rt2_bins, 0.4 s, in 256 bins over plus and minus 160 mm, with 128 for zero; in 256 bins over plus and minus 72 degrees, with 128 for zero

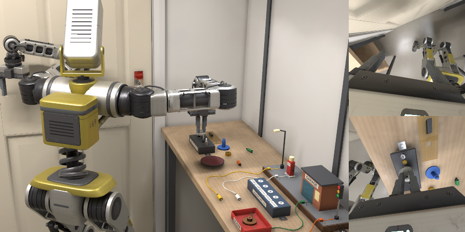R 450 -325 77, 0 0 -100, 56 -83 0, 14. L 169 384 245, 0 0 -100, 0 -100 0, 110. Base. Camera -1456 -842 846, 89 30 -34, 32 -95 1

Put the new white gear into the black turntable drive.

0 128 127 127 128 128 128 254 128 128 128 128 128 128 0 128 128 128
